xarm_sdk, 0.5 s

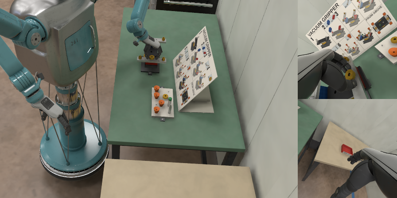R 339 -455 1153, 0 0 -100, 100 0 0, 96, tips 15 -12 123, 21 106 124, 4 106 125. L 375 303 981, 0 -1 -100, -82 -58 1, 34, tips 15 -23 124, 22 -72 125, 4 -72 126. Base. Camera 973 -1061 2198, -27 63 -72, 88 47 8
right.set_servo_cartesian([338.5, -455.1, 1153.2, 180.0, 0.0, 90.0])
right.set_gripper_position(850)
right.move_thumb(15.0, -12.0, 123.1)
right.move_index(21.2, 105.6, 124.3)
right.move_middle(4.0, 106.3, 125.3)
left.set_servo_cartesian([374.6, 303.4, 980.8, 179.6, -0.5, -54.8])
left.set_gripper_position(300)
left.move_thumb(15.4, -23.4, 124.2)
left.move_index(21.7, -72.4, 125.2)
left.move_middle(3.6, -72.2, 125.6)
base.move(0.0, 0.0, 0.0)

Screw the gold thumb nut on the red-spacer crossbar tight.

right.set_servo_cartesian([338.4, -455.2, 1153.1, 179.9, 0.0, 90.0])
left.set_servo_cartesian([375.1, 302.9, 980.7, 179.7, -0.1, 13.0])
left.set_gripper_position(321)
left.move_thumb(15.4, -21.2, 124.2)
left.move_index(21.0, -71.8, 125.7)
left.move_middle(3.6, -72.8, 125.6)
base.move(-0.1, 0.2, 0.0)
